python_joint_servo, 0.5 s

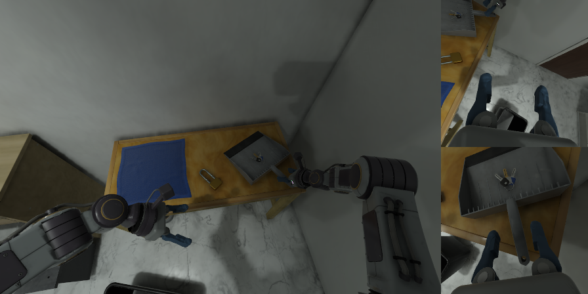R joints 102 31 -16 83 -36 8 135, 445 -389 703, 55 18 -82, 30 -95 0, 52. L joints 134 27 33 113 -6 -39 102, 336 37 936, -22 -69 -69, -97 10 21, 72. Torso joints 400. Base. Camera 226 -22 1430, 51 -17 -84, -32 -95 0
right.servo_j([1.781, 0.535, -0.288, 1.456, -0.631, 0.139, 2.352])
right.gripper.move(0.052)
left.servo_j([2.330, 0.477, 0.568, 1.974, -0.110, -0.675, 1.788])
left.gripper.move(0.072)
torso.move(0.400)
base.move(0.000, 0.000, 0.000)

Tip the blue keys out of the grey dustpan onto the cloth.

right.servo_j([1.547, 0.513, -0.140, 1.148, -0.582, 0.069, 2.442])
left.servo_j([2.330, 0.477, 0.568, 1.973, -0.110, -0.676, 1.789])
